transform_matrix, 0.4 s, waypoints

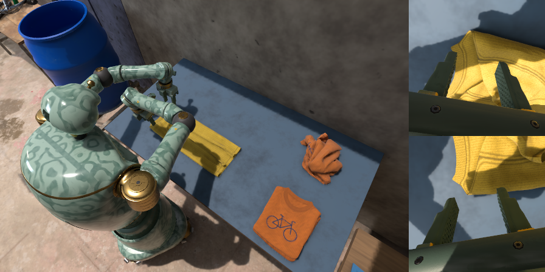R 389 128 75, 12 -1 -99, 2 -100 1, 50. L 547 120 77, -8 0 -100, 2 -100 0, 50. Base. Camera 58 -574 1020, 38 37 -85, 60 -80 -8
right matrix: 0.992 0.017 0.124 0.389 0.018 -1.000 -0.008 0.128 0.124 0.010 -0.992 0.075; gripper: 0.050
left matrix: 0.996 0.020 -0.085 0.547 0.020 -1.000 -0.001 0.120 -0.085 0.000 -0.996 0.077; gripper: 0.050
base: 0.000 0.000 0.000

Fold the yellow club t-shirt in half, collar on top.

right matrix: 0.991 -0.013 0.133 0.390 -0.013 -1.000 -0.001 0.132 0.133 0.000 -0.991 0.071
left matrix: 0.996 -0.011 -0.089 0.547 -0.011 -1.000 0.000 0.119 -0.089 0.000 -0.996 0.073; gripper: 0.049
